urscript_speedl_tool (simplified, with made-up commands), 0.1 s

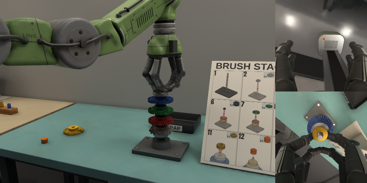R 72 159 715, 0 100 0, 90 0 43, 23, tips 18 -21 145, 18 18 144, -18 5 139, -18 -4 139. L -663 193 650, 0 100 1, 99 0 -11, 126, tips 18 74 147, 18 -74 147, -18 -74 147, -18 74 147. Base. Camera 360, -1 23 97, 100 4 0

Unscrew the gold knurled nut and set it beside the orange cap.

right: speedl(in_tool([0.013, 0.043, 0.001, 0.00, -0.02, -2.01]), a=5)
right: rq_move(240)
right: set_thumb([-0.003, -0.038, 0.030])
right: set_index([0.000, 0.040, 0.050])
right: set_middle([0.000, 0.032, 0.044])
right: set_ring([0.000, -0.047, 0.045])
left: speedl(in_tool([0.003, 0.000, 0.001, 0.00, 0.00, 0.00]), a=5)
left: rq_move(0)
left: set_thumb([0.000, 0.000, 0.000])
left: set_index([0.000, 0.000, 0.000])
left: set_middle([0.000, 0.000, 0.000])
left: set_ring([0.000, 0.000, 0.000])
set_base([0.000, 0.000, 0.00])
